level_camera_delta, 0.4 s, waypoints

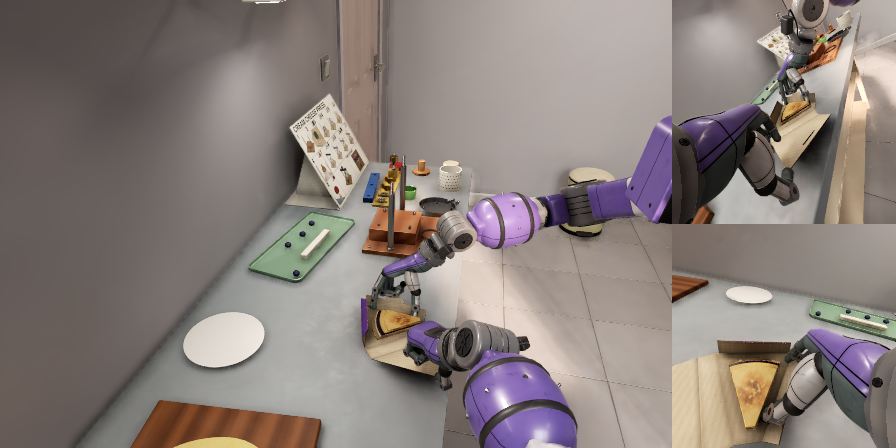R 106 688 865, -17 92 -36, -91 0 42, 54, tips 17 -1 125, 15 94 126, 6 43 73, -10 41 65. L 144 655 653, -9 98 19, 44 21 -88, 29, tips 16 -16 107, 16 -76 107, 6 -43 74, -10 -40 66. Base. Camera 703, -2 48 88, 100 3 0

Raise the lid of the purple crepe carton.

R501508499500500499501t498499500i500501499m500500499r500500500 L491470521490500494497t500497499i500500500m500500500r500500500 B501500500
